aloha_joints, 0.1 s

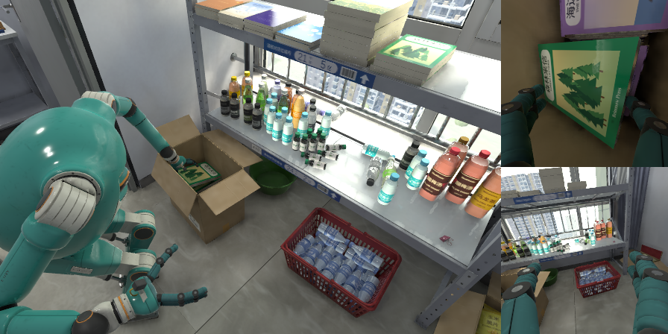R joints -15 18 54 138 121 -48 31, 331 -386 794, 91 41 -7, 40 -91 -9, 126, tips 0 -75 146, 12 74 147, -12 74 147. L joints 27 66 -51 79 5 -26 99, 342 522 299, 37 20 -91, -82 -40 -42, 118, tips 0 69 145, 12 -66 147, -12 -66 147. Torso joints 255. Base. Camera 400 -795 1511, 18 71 -68, 97 -24 0
[0.473, 1.155, -0.883, 1.379, 0.083, -0.459, 1.733, 0.94, 0.000, 0.069, 0.145, 0.012, -0.066, 0.147, -0.012, -0.066, 0.147, -0.256, 0.306, 0.938, 2.408, 2.105, -0.845, 0.549, 1.00, 0.000, -0.075, 0.146, 0.012, 0.074, 0.147, -0.012, 0.074, 0.147, 0.255, 0.000, 0.000, 0.000]

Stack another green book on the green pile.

[0.362, 1.162, -0.724, 1.484, -0.126, -0.535, 1.837, 0.81, 0.000, 0.032, 0.148, 0.012, -0.066, 0.147, -0.012, -0.066, 0.147, -0.255, 0.307, 0.934, 2.408, 2.100, -0.842, 0.550, 1.00, 0.000, -0.075, 0.146, 0.012, 0.074, 0.147, -0.012, 0.074, 0.147, 0.255, 0.000, 0.000, 0.000]
